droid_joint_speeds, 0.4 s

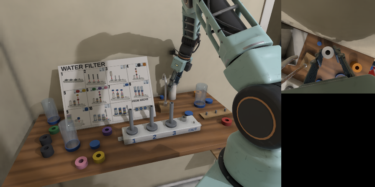R joints 26 50 -25 84 47 46 -79, 543 -377 940, 31 3 -95, 10 -100 0, 40. Torso joints 414. Base. Camera 0 335 1367, 67 -58 -47, -68 -74 -5

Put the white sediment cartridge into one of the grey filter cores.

[-0.03, -0.21, -0.03, 0.19, -0.06, 0.02, -0.02, 0.78, 0.000, 0.000, 0.000, 0.000]
